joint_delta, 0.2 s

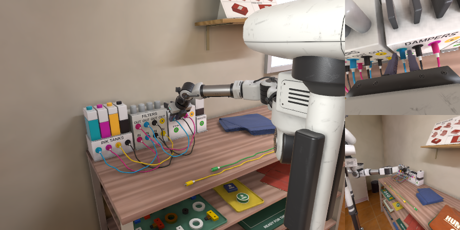R joints 46 97 -96 80 -110 52 43, 979 -67 127, 66 0 -75, 1 -100 1, 27. Torso joints 620. Base. Camera -79 507 532, 84 -45 -31, -49 -87 -6

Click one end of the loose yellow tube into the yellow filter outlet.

R514513509524507511506500 B500500500
